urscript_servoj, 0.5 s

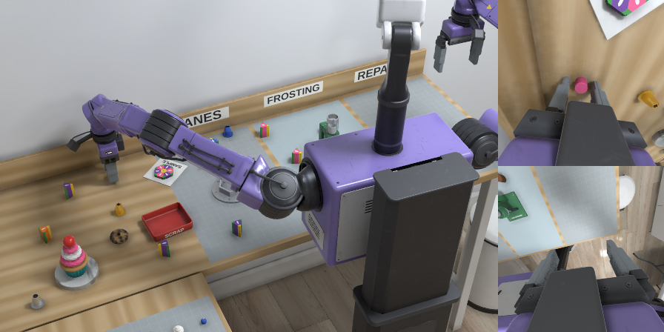R joints 169 78 51 117 49 163 149, 334 -349 307, 0 0 -100, 0 -100 0, 94. L joints 122 46 13 56 -16 -78 -86, 556 558 23, 0 0 -100, -100 1 0, 42. Torso joints 649. Base. Camera -1050 678 1377, 72 -24 -65, -33 -94 -2
servoj([2.9580, 1.3528, 0.8943, 2.0411, 0.8560, 2.8504, 2.5919]) # right
rq_move(0) # right
servoj([2.1262, 0.8032, 0.2352, 0.9845, -0.2877, -1.3563, -1.4938]) # left
rq_move(140) # left
set_torso([0.649])
set_base([0.000, 0.000, 0.0000])

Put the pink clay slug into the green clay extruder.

servoj([2.1383, 0.8019, 0.2327, 0.9862, -0.2851, -1.3680, -1.4880]) # left
rq_move(197) # left
set_base([0.000, 0.000, 0.0002])
